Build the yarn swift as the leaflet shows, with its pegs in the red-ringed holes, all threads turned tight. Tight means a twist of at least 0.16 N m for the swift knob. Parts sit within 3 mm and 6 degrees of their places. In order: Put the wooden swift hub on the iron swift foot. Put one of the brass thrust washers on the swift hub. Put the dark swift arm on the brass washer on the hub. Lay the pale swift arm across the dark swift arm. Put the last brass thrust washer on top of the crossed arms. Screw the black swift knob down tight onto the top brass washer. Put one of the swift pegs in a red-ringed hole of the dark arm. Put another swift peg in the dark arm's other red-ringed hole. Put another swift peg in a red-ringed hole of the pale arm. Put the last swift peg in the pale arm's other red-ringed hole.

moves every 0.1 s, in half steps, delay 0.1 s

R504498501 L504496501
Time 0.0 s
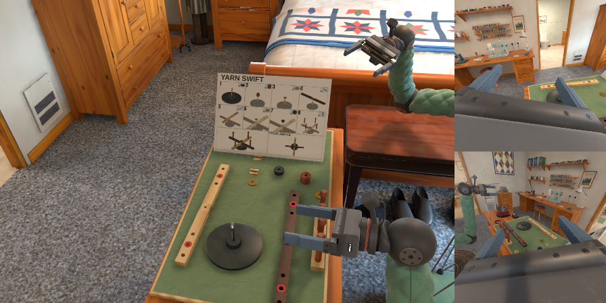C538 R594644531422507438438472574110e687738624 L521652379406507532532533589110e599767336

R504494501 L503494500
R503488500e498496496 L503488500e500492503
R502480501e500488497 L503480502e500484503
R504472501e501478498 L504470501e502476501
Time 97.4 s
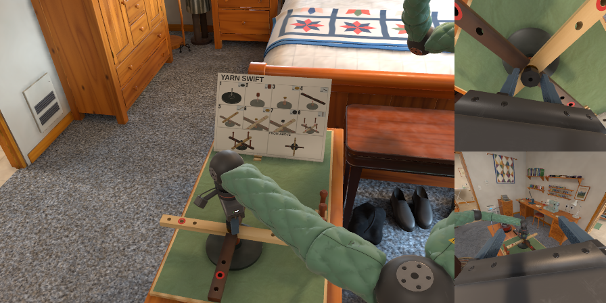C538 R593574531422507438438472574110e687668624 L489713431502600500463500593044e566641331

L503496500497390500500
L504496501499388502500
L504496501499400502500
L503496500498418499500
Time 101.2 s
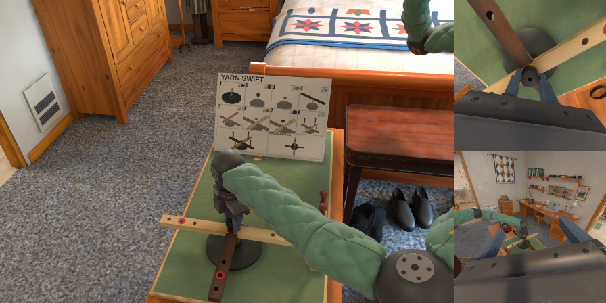C538 R593574531422507438438472574110e687668624 L489714431500600500544500410034e565636331

L501498498500610497500
L503498500500606497500
L503498500500590497500
L503498500500572497500
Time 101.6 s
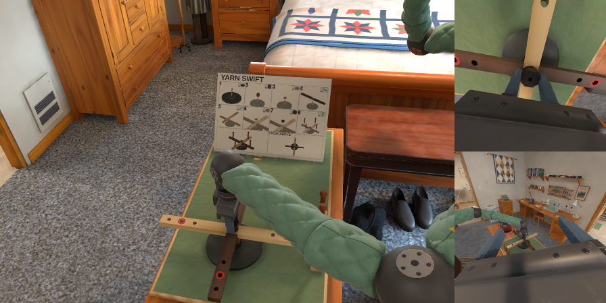C538 R593574531422507438438472574110e687668624 L489714431500600500464500407034e564634331

L503498500500540497500
L503498500498514499500
hold
hold
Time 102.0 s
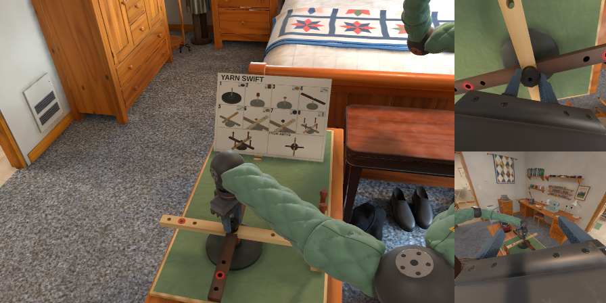C538 R593574531422507438438472574110e687668624 L489714431500600500434500425034e564634331

L503498500498498499510
hold
hold
hold
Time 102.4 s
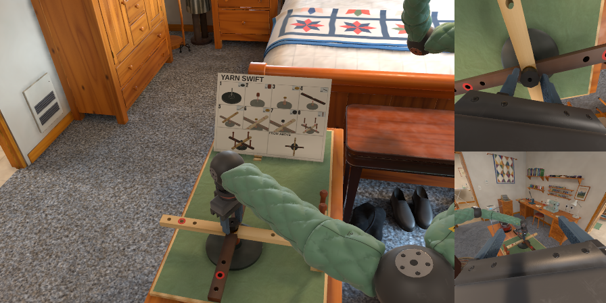C538 R593574531422507438438472574110e687668624 L489714431501600500435500424044e564634331

L503494500500494500500
L504494501500468500500
L504496501500438500500
L502496501500412500500
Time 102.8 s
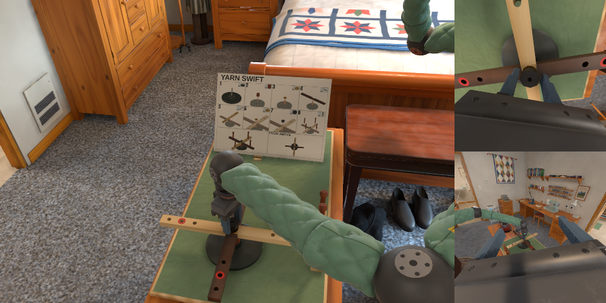C538 R593574531422507438438472574110e687668624 L489714431501600500448501414044e564634331

L502496501498398499500
L502496501497392500500e492510517
L503496500497388500500
L503496500499388502500
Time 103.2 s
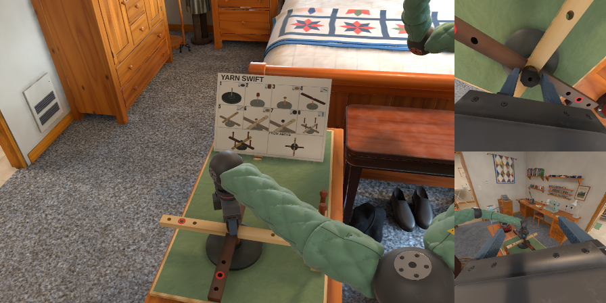C538 R593574531422507438438472574110e687668624 L489714431501600500521499402044e564636331

L504496501499388502500
L503494502500392500500e492508514
L502496501500390500500
L503496500497388500500
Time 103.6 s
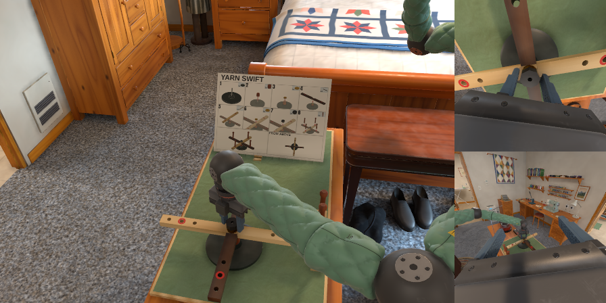C538 R593574531422507438438472574110e687668624 L489714431501600500587499450044e565636331

L503496500497390500500
L503496500499390502500
L503496500499390502500
L504496501500392500500
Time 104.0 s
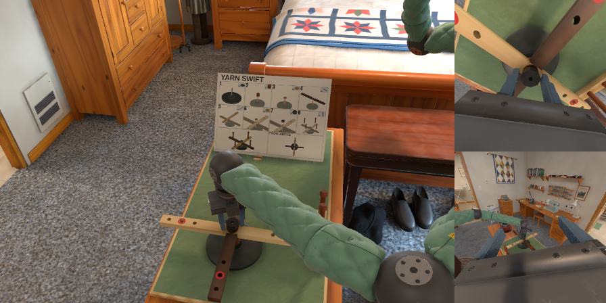C538 R593574531422507438438472574110e687668624 L489714430501600500595499530044e565638331

L503496502500392500500e492506514
L504498501497390500500
L502496501497388500500
L502496501500390500500
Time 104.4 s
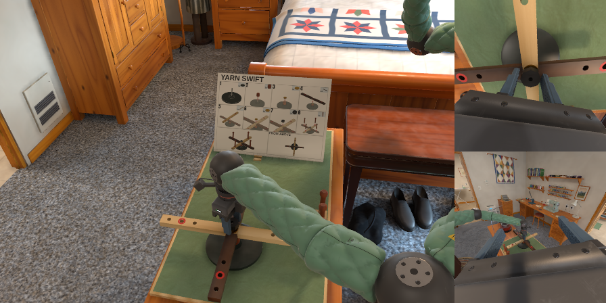C538 R593574531422507438438472574110e687668624 L489714431501600500543500590044e565639331

L503496500500390500500
L504496501497390500500
L504496501497392500500
L503496502497392500500
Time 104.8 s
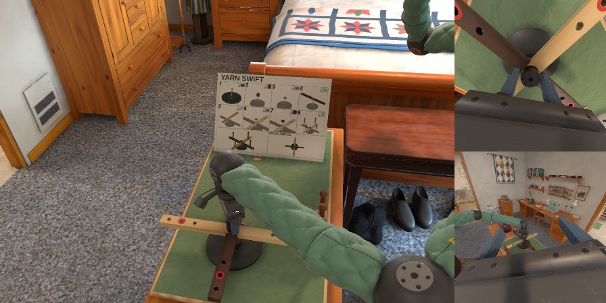C538 R593574531422507438438472574110e687668624 L489714431501600500462501592044e566641331

L502496501499392502500e494510515
L502496501500388500500
L503496500500394500500
L504496501498408499500
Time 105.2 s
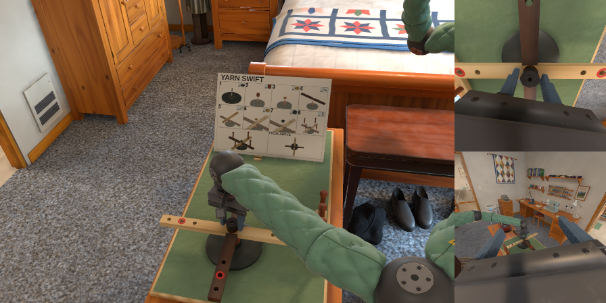C538 R593574531422507438438472574110e687668624 L489714431501600500407501536044e566642331

L503496500498428499500
L503496500499460502500
hold
L503496500500498500500
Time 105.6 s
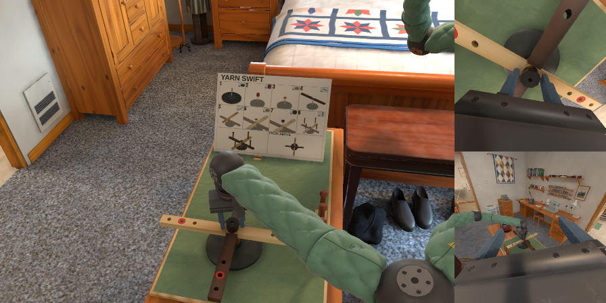C538 R593574531422507438438472574110e687668624 L489714431501600500400501493044e567644331

L502496501500500500476
hold
hold
L503496500
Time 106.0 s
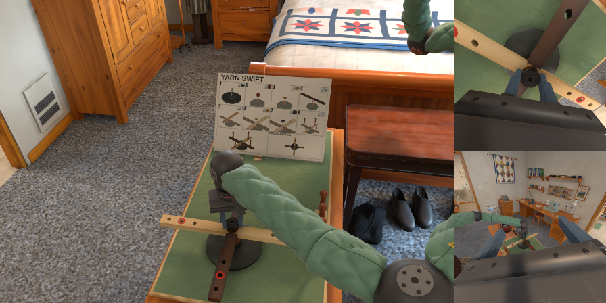C538 R593574531422507438438472574110e687668624 L489714431501600500400501492035e566644331

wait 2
L503496500500532500500
L503496500500566500500
L503496500500588500500
L503496500501600498500
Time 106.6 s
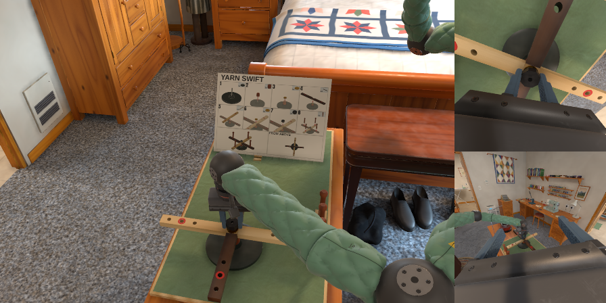C538 R593574531422507438438472574110e687668624 L489714431501600500401501516034e566643331

L503496500501606498500e490496513
L503496500503608500500
L503496500501606498500
L503496500501604498500
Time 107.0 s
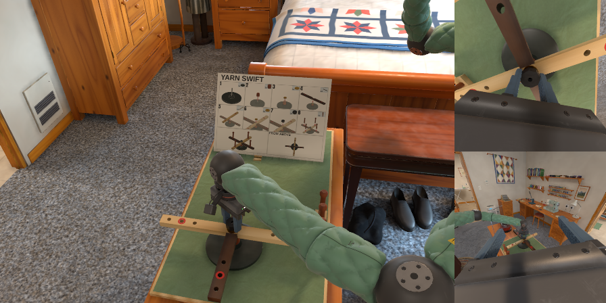C538 R593574532422507438438472574110e687668624 L489714431501600499441501581034e566641331

L504496501502604497500
L504496501502608497500
L503496500501608498500e490496513
L503496500501606498500
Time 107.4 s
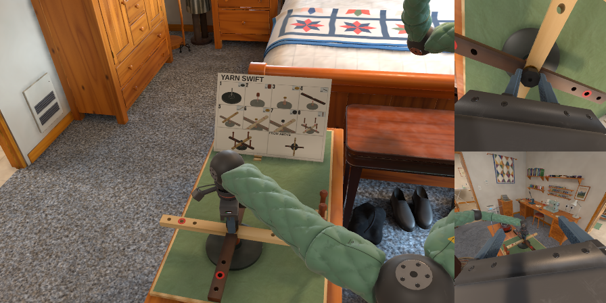C538 R593574531422507438438472574110e687668624 L489714431501600499516501599034e566640331

L504496498502606497500
L504496498502606497500
L504496498502610497500
L504496498502608497500
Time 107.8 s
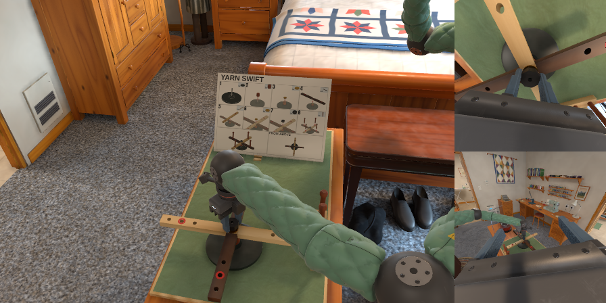C538 R593574532422507438438472574110e687668624 L489714431500600499582500557034e565639331

L503496500502608497500e489496514
L503496500502606497500
L503496500501606496500
L504496498501606496500
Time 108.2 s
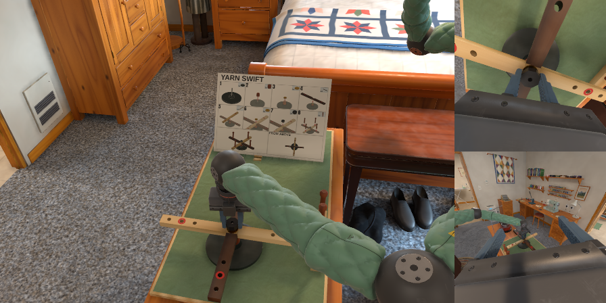C538 R594574531422507438438472574110e687668624 L489714431500600500598500480034e565637331

L504496498501606496500
L504496498501604496500
L504496498500588497500
L503496500500572497500
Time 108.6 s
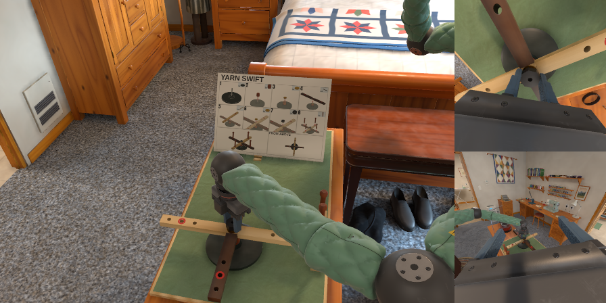C538 R593574531422507438438472574110e687668624 L489714431500600500555500417034e565636331

L503496500500556497500
L503496500500542497500
L503496500500530497500
L503496500500522497500e491502516
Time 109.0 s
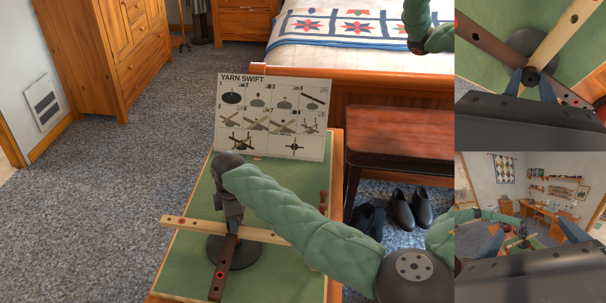C538 R593574531422507438438472574110e687668624 L489714431500600500515500401034e565636331

L503496500500516497500
L503496500500512497500
hold
hold
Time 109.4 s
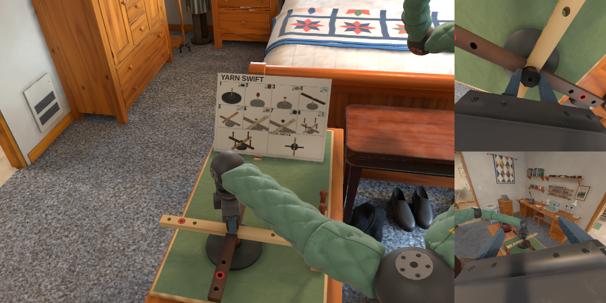C538 R593574531422507438438472574110e687668624 L489714431500600500502500400034e564635331

L503496500498502499512
hold
hold
hold
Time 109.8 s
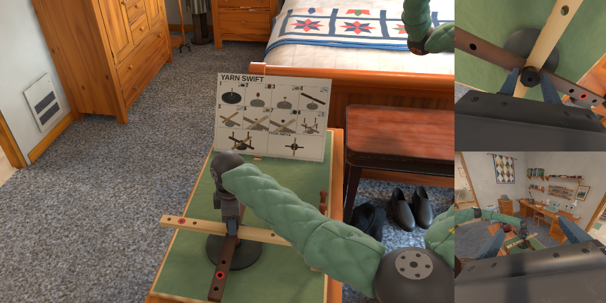C538 R593574531422507438438472574110e687668624 L489714431500600500501500400046e564635331

hold
hold
L504480501500494500500
L509464502502484501500
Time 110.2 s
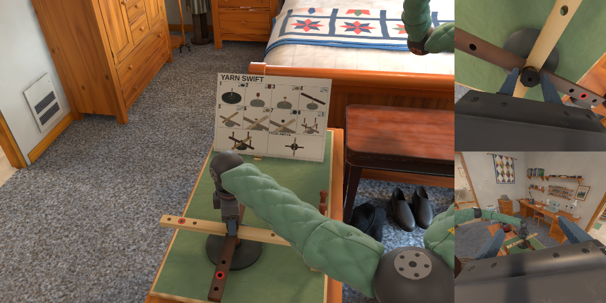C538 R593574531422507438438472574110e687668624 L489714431501600500501500400046e564635331

L531458509504460505500
L555460517506434509491
L570468523507418510500
L576474525508414509500
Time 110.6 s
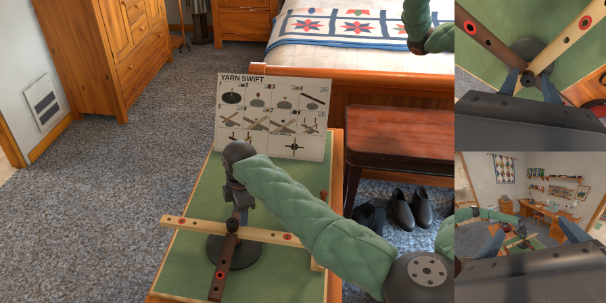C538 R593574531422507438438472574110e687668624 L496706433496600502537504407046e567633327

L581482526511414506500e510498487
L579484525512414507500
L578488526515414506500
L581490526518412506500
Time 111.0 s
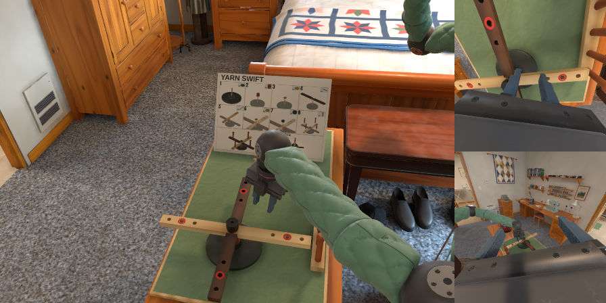C538 R593574531422507438438472574110e687668624 L513702439487599505585513448037e571631321

L579488525519414504500
L581488526520414503500
L581490526522414504500
L581492526523416502500e499514504
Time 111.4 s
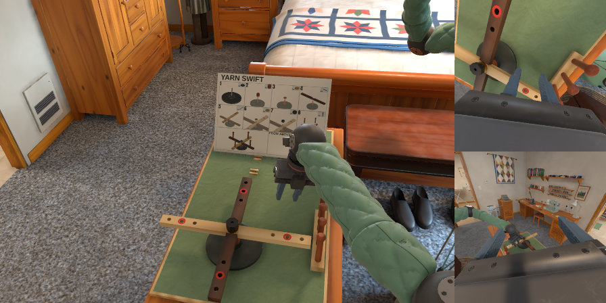C538 R593574531422507438438472574110e687668624 L530701444479597509597520512037e574633318

L579492525526418502500
L579492525527418501500
L578496524527420501500
L569498522526430499500
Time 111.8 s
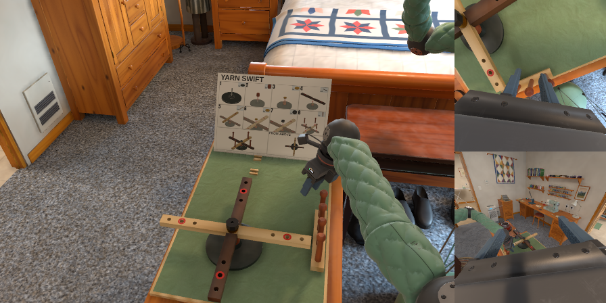C538 R593574531422507438438472574110e687668624 L547700450471595512571513569037e575636318

L552498517523446500500
L537502511516462499500
L524504508508476499500
L514502505504486501500
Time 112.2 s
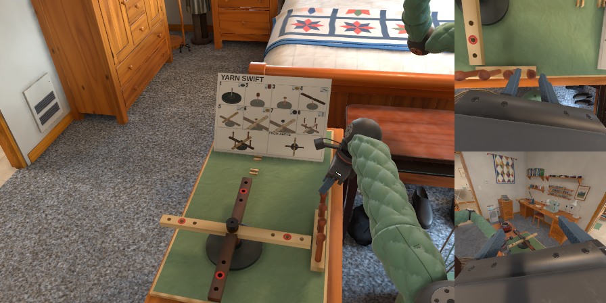C538 R593574531422507438438472574110e687668624 L556700453466593514541501591037e575641319

L506500502502494501500
hold
hold
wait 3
L502514501e494504508
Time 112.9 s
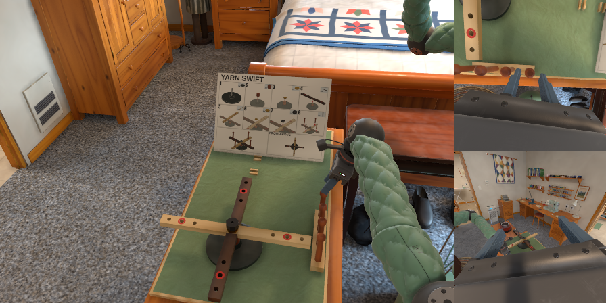C538 R593574531422507438438472574110e687668624 L557701453465593514538500593037e575642320

L499530502
L498540503501498498500
L496540505
L498528503
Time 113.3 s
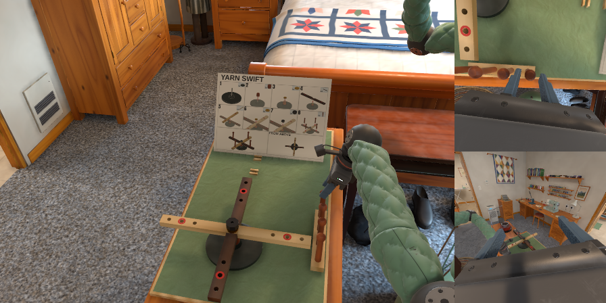C538 R593574531422507438438472574110e687668624 L556707454466593514537500593037e575644321

L502514501
L504504501
hold
hold
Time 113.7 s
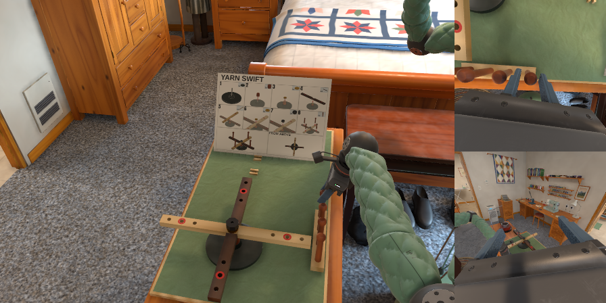C538 R593574531422507438438472574110e687668624 L556711454466593514537499593037e575646321

L502496501500500500473
hold
hold
hold
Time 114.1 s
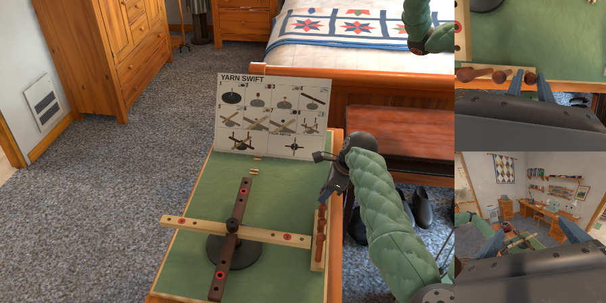C538 R593574531422507438438472574110e687668624 L556711454466593514537499593023e575646321

hold
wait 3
L503482500
L500466500
L482450507
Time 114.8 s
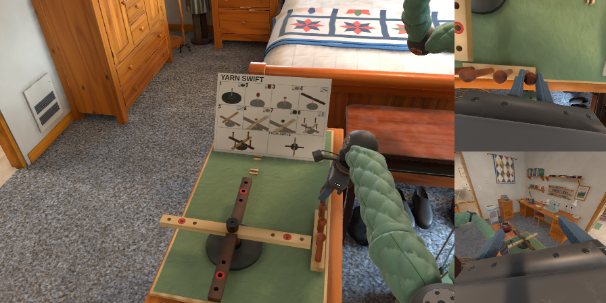C538 R593574531422507438438472574110e687668624 L556709454466593514537499593023e575645321

L460442513
L435446516
L419456521500498500500e474492528
L409462524
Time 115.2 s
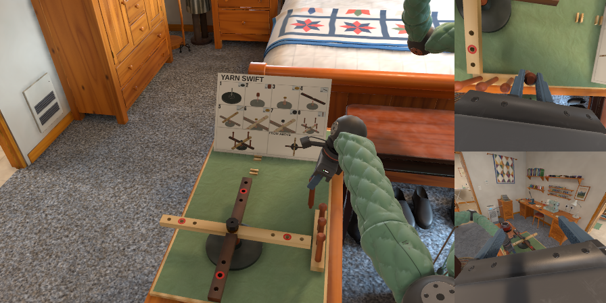C538 R594574531422507438438472574110e687668624 L545699456466593514537499593023e573643323

L408466526500498503500
L409470524500498503500
L409470524
L412472524
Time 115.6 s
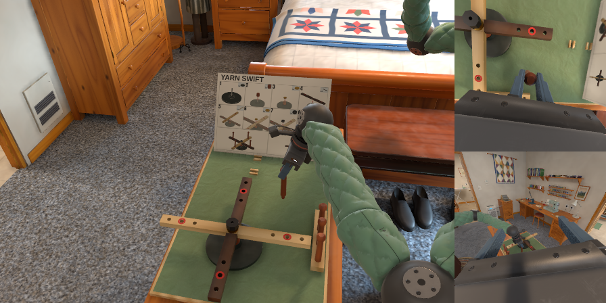C538 R593574531422507438438472574110e687668624 L524692461466593513535499594023e568642329

L415476523500498500500e470504550
L427482520e474502541
L442486517
L463494509
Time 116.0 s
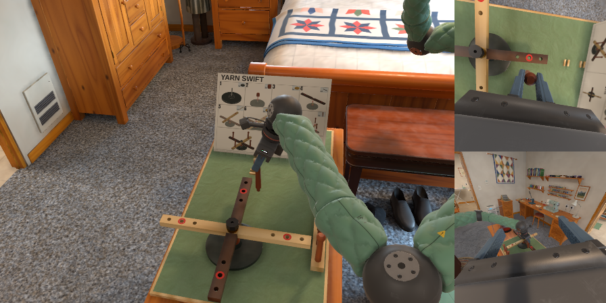C538 R593574532422507438438472574110e687668624 L506689466467593513534499594023e562642337

L478496506
L490500503
L496500502502498501500
hold
